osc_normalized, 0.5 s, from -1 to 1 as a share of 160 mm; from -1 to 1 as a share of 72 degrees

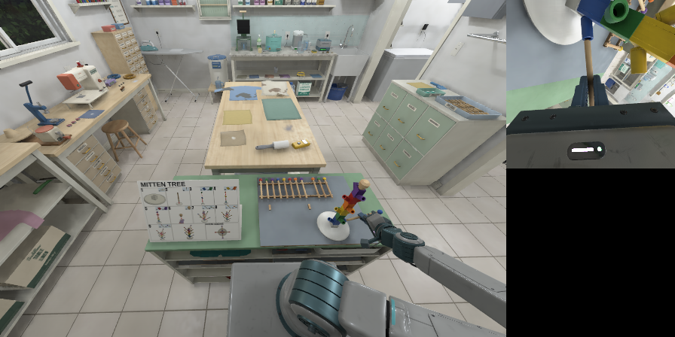R 360 -332 924, 78 -2 -62, 54 52 66, 9. Base. Camera 4 149 1604, 69 -1 -72, -1 -100 0

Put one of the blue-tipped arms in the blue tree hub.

[0.008, 0.046, -0.039, 0.000, 0.000, 0.000, 1.00, 0.000, 0.000, 0.000]
